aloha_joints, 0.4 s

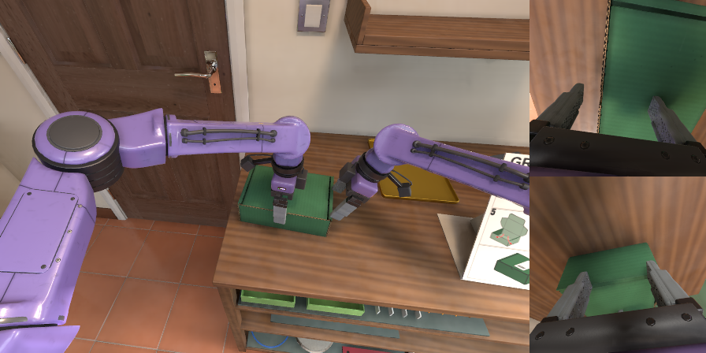R joints 106 30 64 82 -38 -71 -29, 571 -81 86, 1 35 -94, -100 2 0, 80. L joints 106 20 68 84 -47 -90 -7, 537 53 87, 1 0 -100, 100 -5 1, 94. Torso joints 685. Base. Head 12 46. Camera 127 17 603, 68 14 -72, 21 -98 0
[1.851, 0.347, 1.187, 1.466, -0.815, -1.569, -0.126, 1.00, 1.849, 0.528, 1.116, 1.434, -0.666, -1.239, -0.499, 0.85, 0.685, 0.000, 0.000, 0.000, 0.208, 0.802]

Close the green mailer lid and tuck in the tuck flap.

[1.907, 0.348, 1.196, 1.462, -0.737, -1.626, -0.117, 1.00, 1.893, 0.544, 1.113, 1.453, -0.643, -1.273, -0.483, 0.86, 0.685, 0.000, 0.000, 0.000, 0.206, 0.802]
